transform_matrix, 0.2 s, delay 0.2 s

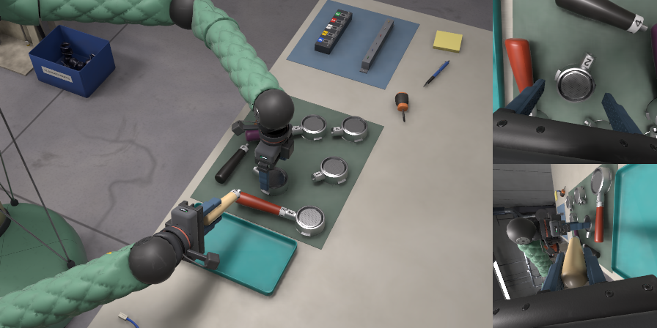R 905 98 171, 0 94 -35, 19 -34 -92, 29. L 905 335 59, 0 -1 -100, -12 99 0, 94. Camera 1434 -529 1291, -37 53 -77, 84 54 -3
right matrix: 0.983 0.185 -0.001 0.905 0.066 -0.344 0.937 0.098 0.173 -0.920 -0.350 0.171; gripper: 0.029
left matrix: -0.993 -0.120 -0.001 0.905 -0.120 0.993 -0.005 0.335 0.001 -0.005 -1.000 0.059; gripper: 0.094

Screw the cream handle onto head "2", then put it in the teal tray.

right matrix: 0.983 0.186 -0.001 0.905 0.066 -0.342 0.937 0.098 0.174 -0.921 -0.349 0.171; gripper: 0.000
left matrix: -0.992 -0.128 0.004 0.907 -0.128 0.992 0.000 0.336 -0.004 0.000 -1.000 0.029
